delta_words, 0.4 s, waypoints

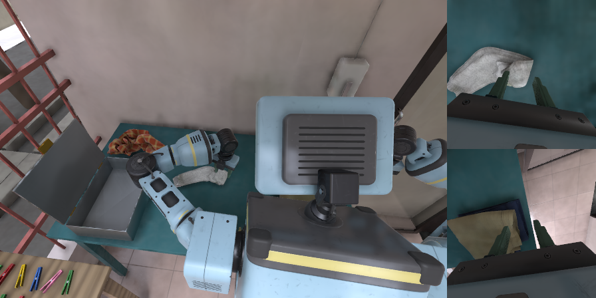R 538 666 463, 0 100 0, 99 0 -13, 49. L 11 796 588, -5 100 3, 90 6 -43, 50. Base. Camera 1569, 1 74 68, 100 -2 0

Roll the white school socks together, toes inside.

R right 0 L right 3 down 34 near 1 tipaway 1 tipleft 3 B500500500
